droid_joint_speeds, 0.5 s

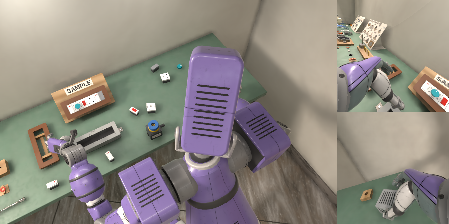R joints 27 44 -19 111 -16 -97 152, 469 -443 59, 70 -29 -65, -39 -92 -1, 76, tips 15 2 124, 21 92 125, 4 93 125, -12 93 122. L joints 29 28 10 112 10 -65 83, 561 380 130, 67 -31 -67, -42 -91 1, 87, tips 15 5 125, 21 -98 126, 4 -98 126, -13 -99 122. Torso joints 440. Base. Camera -155 229 1210, 47 -24 -85, -49 -87 -2

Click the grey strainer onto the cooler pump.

[0.05, -0.13, 0.04, -0.22, -0.09, 0.17, -0.05, 0.21, 0.000, 0.000, 0.000, 0.000, 0.000, 0.000, 0.000, 0.000, 0.000, 0.000, 0.000, 0.000, 0.01, 0.00, 0.00, 0.00, 0.00, -0.01, 0.00, 0.09, 0.000, 0.000, 0.000, 0.000, 0.000, 0.000, 0.000, 0.000, 0.000, 0.000, 0.000, 0.000, -0.002, 0.000, 0.000, 0.000]
